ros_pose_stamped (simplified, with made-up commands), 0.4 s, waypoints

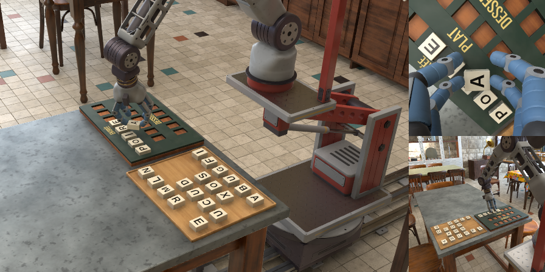R 804 -17 73, -24 -19 -95, -74 67 5, 34, tips 18 -25 147, 18 25 146, -18 26 147, -18 -25 146. Base. Camera 1491 1342 936, -49 -70 -52, -83 55 4
pose: {position: {x: 0.8045, y: -0.0173, z: 0.0734}, orientation: {x: 0.404, y: -0.901, z: 0.040, w: 0.150}}
gripper: {position: 0.0342}
thumb: {thumb_x: 0.0184, thumb_y: -0.0250, thumb_z: 0.1467}
index: {index_x: 0.0184, index_y: 0.0252, index_z: 0.1465}
middle: {middle_x: -0.0184, middle_y: 0.0255, middle_z: 0.1466}
ring: {ring_x: -0.0184, ring_y: -0.0253, ring_z: 0.1458}
base: {forward: 0.0000, left: 0.0000, turn_left: 0.000}

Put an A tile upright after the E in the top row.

pose: {position: {x: 0.8176, y: -0.0809, z: 0.0738}, orientation: {x: 0.544, y: -0.825, z: 0.062, w: 0.141}}
gripper: {position: 0.0347}
thumb: {thumb_x: 0.0184, thumb_y: -0.0252, thumb_z: 0.1467}
index: {index_x: 0.0184, index_y: 0.0256, index_z: 0.1465}
middle: {middle_x: -0.0184, middle_y: 0.0217, middle_z: 0.1458}
ring: {ring_x: -0.0184, ring_y: -0.0213, ring_z: 0.1458}
base: {forward: -0.0001, left: 0.0000, turn_left: 0.000}
